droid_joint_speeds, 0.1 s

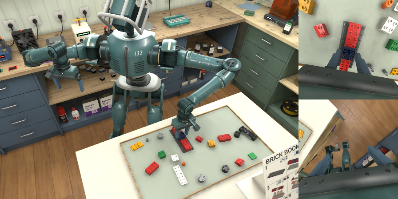R joints 98 57 -64 120 -69 115 -111, 345 -234 286, 0 0 -100, 0 -100 0, 110. L joints 106 76 -122 124 -96 75 80, 351 329 54, 0 0 -100, 55 -83 0, 43. Torso joints 382. Base. Camera 1065 306 958, -71 -15 -68, -18 98 -2

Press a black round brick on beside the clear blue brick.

[0.00, -0.01, 0.00, 0.00, 0.00, 0.00, 0.00, 0.00, 0.27, 0.11, 0.28, -0.13, 0.36, 0.44, -0.29, 0.61, 0.000, 0.000, 0.000, 0.00]
